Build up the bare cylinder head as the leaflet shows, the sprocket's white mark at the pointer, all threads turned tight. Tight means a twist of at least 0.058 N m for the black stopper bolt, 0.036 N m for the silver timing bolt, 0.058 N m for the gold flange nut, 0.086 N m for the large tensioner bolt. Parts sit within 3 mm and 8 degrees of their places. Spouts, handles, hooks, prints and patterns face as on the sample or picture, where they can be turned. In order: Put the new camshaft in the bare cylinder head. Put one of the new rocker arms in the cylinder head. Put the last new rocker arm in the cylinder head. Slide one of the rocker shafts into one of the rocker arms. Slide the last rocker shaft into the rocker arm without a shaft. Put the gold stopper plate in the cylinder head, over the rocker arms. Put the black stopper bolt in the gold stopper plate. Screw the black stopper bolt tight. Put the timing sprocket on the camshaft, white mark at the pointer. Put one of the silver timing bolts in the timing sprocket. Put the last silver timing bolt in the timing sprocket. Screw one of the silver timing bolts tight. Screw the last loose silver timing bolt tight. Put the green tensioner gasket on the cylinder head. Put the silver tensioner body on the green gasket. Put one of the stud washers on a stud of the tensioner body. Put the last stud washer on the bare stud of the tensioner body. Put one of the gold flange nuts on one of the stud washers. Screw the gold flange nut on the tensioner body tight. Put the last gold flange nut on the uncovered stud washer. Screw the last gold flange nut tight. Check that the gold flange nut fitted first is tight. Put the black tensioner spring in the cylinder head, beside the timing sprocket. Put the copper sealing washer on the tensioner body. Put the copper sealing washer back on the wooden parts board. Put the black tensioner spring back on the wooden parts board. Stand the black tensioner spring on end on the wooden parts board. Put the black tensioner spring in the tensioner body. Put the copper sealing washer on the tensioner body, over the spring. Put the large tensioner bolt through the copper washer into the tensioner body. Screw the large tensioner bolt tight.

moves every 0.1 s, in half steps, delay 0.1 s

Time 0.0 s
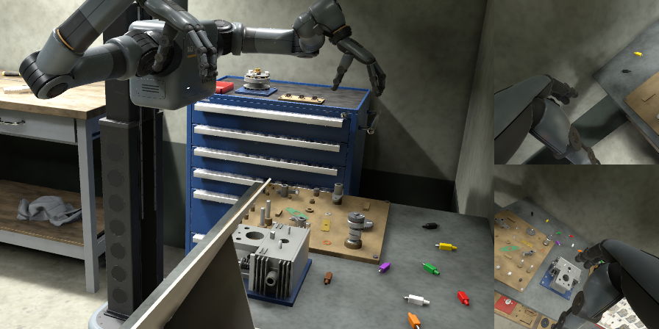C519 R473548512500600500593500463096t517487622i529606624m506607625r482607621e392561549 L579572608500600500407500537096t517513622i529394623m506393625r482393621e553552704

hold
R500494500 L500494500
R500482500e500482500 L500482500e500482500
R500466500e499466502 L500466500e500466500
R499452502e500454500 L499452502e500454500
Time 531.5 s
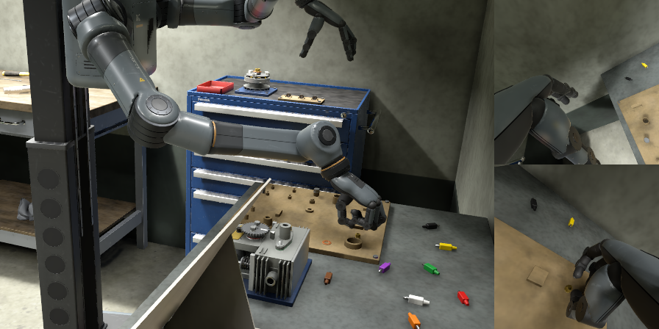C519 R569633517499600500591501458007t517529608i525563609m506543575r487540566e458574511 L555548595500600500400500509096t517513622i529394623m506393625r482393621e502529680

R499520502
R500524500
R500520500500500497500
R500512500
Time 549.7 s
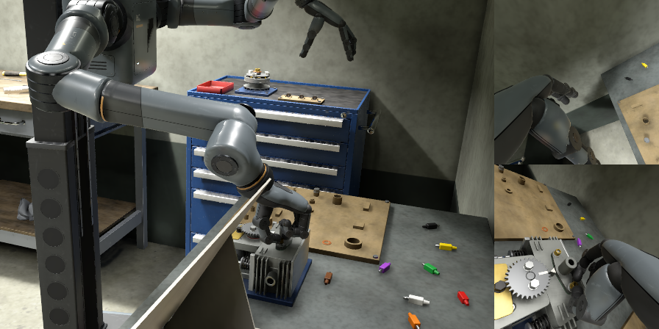C519 R523617465504600503594495533000t517535607i525556609m506544572r487541564e419552484 L555548596500600500400500509096t517513622i529394623m506393625r482393621e502529680

R496502499500570500500t501506497i500494497m500500497e460494501
R496502502501570498500t501507497i499493497m500500497r500500497
R498502503501572498500t501508496i499492496m500500497
R498502503501582498500t501509496i499491496m500500497r500501497
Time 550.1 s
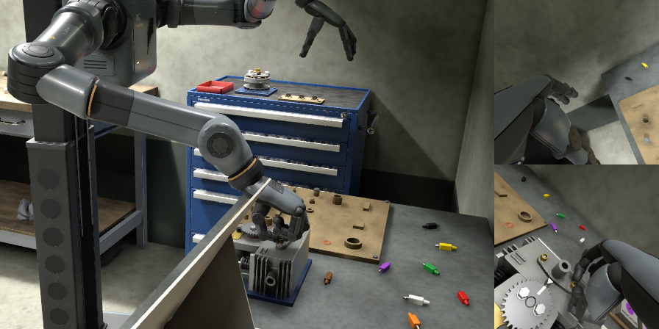C519 R523617465505600501599496484000t517535607i525557609m506544568r487541560e411550484 L555548596500600500400500509096t517513622i529394623m506393625r482393621e502528680

R496502502500598500500t502510495i499491495m500500497
R497502500498608499500m500500497r500501498
R497502500498612499500m500501498r500501499
R497502500498610499500
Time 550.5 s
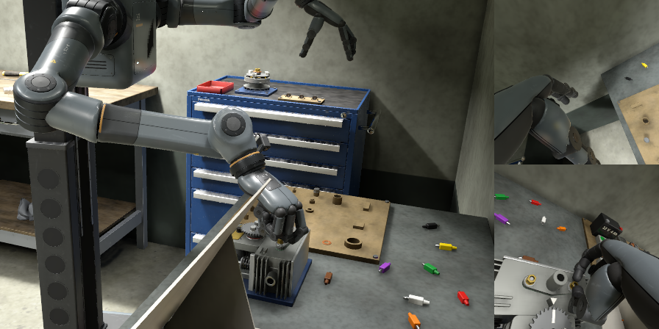C519 R522617465504600498566496425000t517535607i525557609m506544565r487542557e413565490 L555548596500600500400500509096t517513622i529394623m506393625r482393621e502528680

R500502500500608500500t502509495
R500502500500582500500t501505498i500496498
R500500500499538502500t500501500i500501500m500499500
R500498497t501499500i500502500
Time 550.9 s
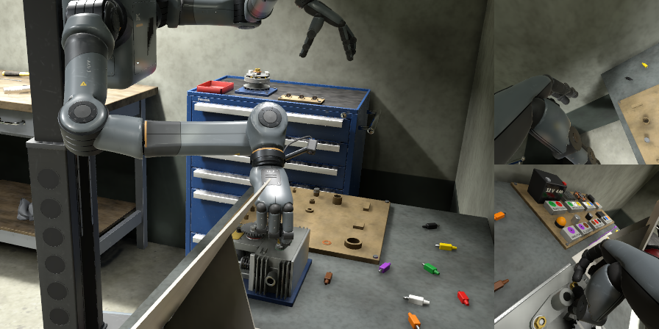C519 R521617466502600496500496400000t516535607i525556609m506545564r486542557e429577499 L555548596500600500400500509096t517513622i529394623m506393625r482393621e502528680

R501498498498500499500t501498500i500503500
R502498497498470499500t501497500i500503500e471486482
R504498498500428500500t501498500
R502498497500400500500t501498500
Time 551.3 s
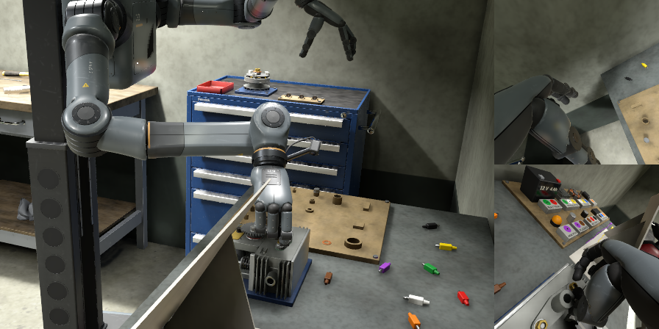C519 R521617465502600495505495400002t516533607i525559609m506544564r486542557e428576498 L555548595500600500400500509096t517513622i529394623m506393625r482393621e502528680

R501498498500390500500e414440462
R500498500501388498500t501500500i500501500m500500503r500499502
R503498502501388498500m500500506r500499505
R504498501501400498500m500499507r500499505
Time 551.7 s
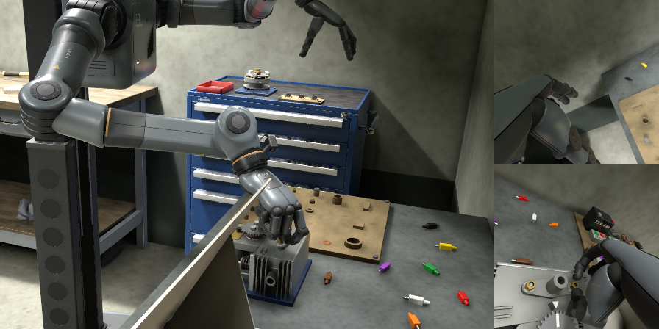C519 R522617465504600498573496431004t517531607i525560609m506544564r487542557e412564490 L555548595500600500400500509096t517513622i529394623m506393625r482393621e502528680

R506496499501416498500m500500506r500499506
R504498498501430498500m500500505r500499505
R502496497501432498500t500505500i500495500m500501504r500499504
R501498498500432500500
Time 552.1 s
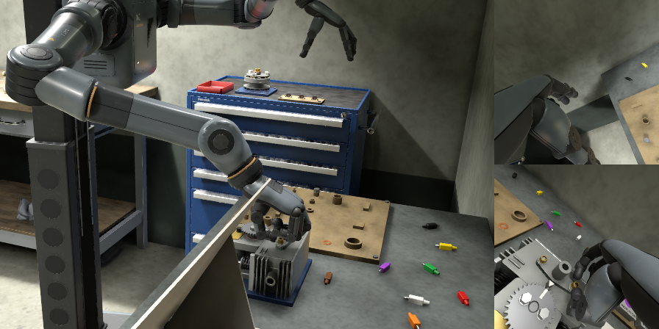C519 R523618465504600501599496489004t517532607i525560609m506543572r487540565e411549484 L555548595500600500400500509096t517513622i529394623m506393625r482393621e502528680

R503498500500432500500i500495500r500500501
R502502504501444498500t500500501i500501500
R500502503501470498500t501501499i500497498m500500499r500500499
R499502502t501503498i500496498m500500497r500500498
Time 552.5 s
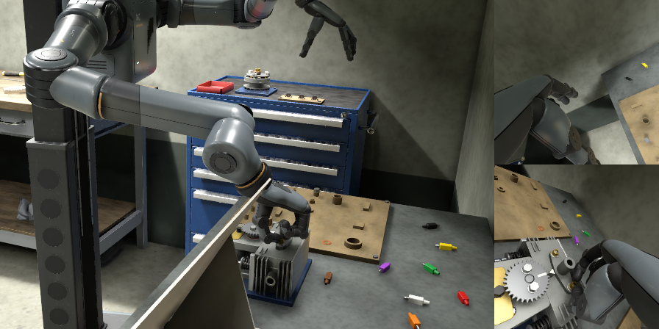C519 R523617465504600504593495535000t517535608i525557609m506544575r487540567e419552484 L555548596500600500400500509096t517513622i529394623m506393625r482393621e502528680

Rr500500497
R499502502499502502500t500504498m500500497r500500497
Ri500495497m500500497r500500497
R498502499500516500500t501505498i500494497m500500497r500500497
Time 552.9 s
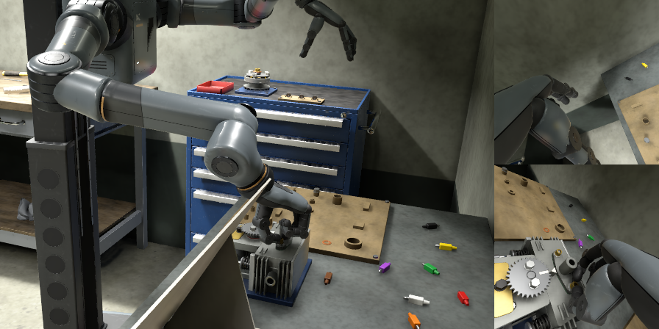C519 R523617466504600504592495538000t517535607i525557609m506544572r487540564e420552485 L555548596500600500400500509096t517513622i529394623m506393625r482393621e502528680

R497502498500542500500t501506498m500500497
R497502498500562500500i499493497m500500497r500501498
R496502499500568500500t501507497e461482497
R497502500500570500500i499492496m500500498r500501498e464518506
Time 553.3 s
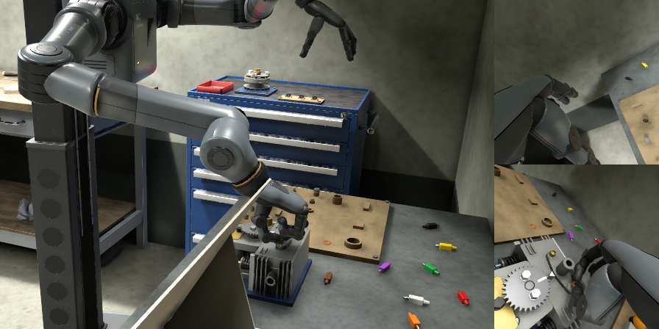C519 R523617465504600503599496513000t517535607i525557609m506544568r487540561e415547483 L555548596500600500400500509096t517513622i529394623m506393625r482393621e502528680

R499504502501572498500t502508496i499491495r500501498
R497504500500578497500
R496502502498592499500t502509495i499490494m500500498r500501498
R497502500500604500500
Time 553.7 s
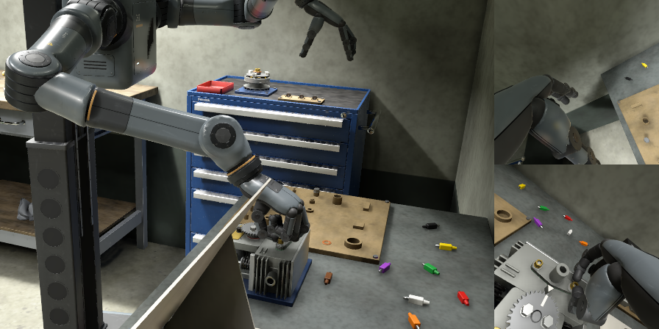C519 R523617465505600500592496461000t517535607i525556609m506544566r487542558e409555486 L555548595500600500400500509096t517513622i529394623m506393625r482393621e502528680

R497502500500610500500
R497502500498612499500
R497502500498610499500e590554539
R497500500500594500500t501506498i499494497
